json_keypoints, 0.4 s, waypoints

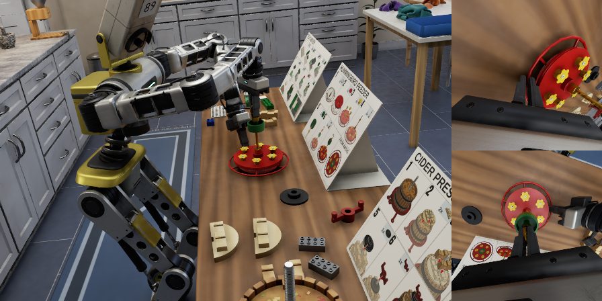R 429 62 974, 0 0 -100, -67 74 0, 5. L 370 146 802, 27 -39 -88, 50 -73 47, 6. Base. Camera 688 -1250 1506, -24 86 -44, 97 22 -10
{"right": {"points": [429.5, 62.1, 1093.8, 437.5, 52.8, 973.8, 420.9, 71.0, 973.8]}, "left": {"points": [338.4, 192.6, 908.2, 377.0, 136.7, 808.5, 363.8, 155.6, 796.2]}, "base": [0.0, 0.0, 0.000]}

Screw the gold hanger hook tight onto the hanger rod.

{"right": {"points": [429.8, 61.4, 1093.8, 428.6, 50.2, 973.9, 430.2, 71.5, 973.8]}, "left": {"points": [338.4, 192.5, 908.3, 375.3, 138.9, 806.9, 365.2, 153.5, 797.6]}}
